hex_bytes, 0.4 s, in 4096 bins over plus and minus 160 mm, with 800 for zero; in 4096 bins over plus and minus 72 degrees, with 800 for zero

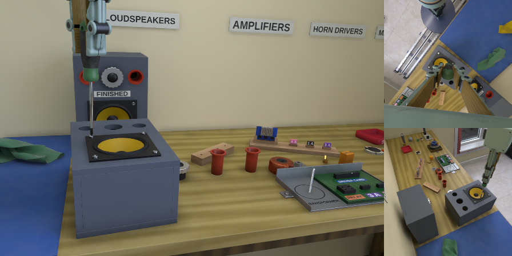R -175 42 586, -1 100 1, -75 -1 67, 31. Camera 369, 2 31 95, 100 -5 0

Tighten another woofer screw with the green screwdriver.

92B61D8068037FC479DA3
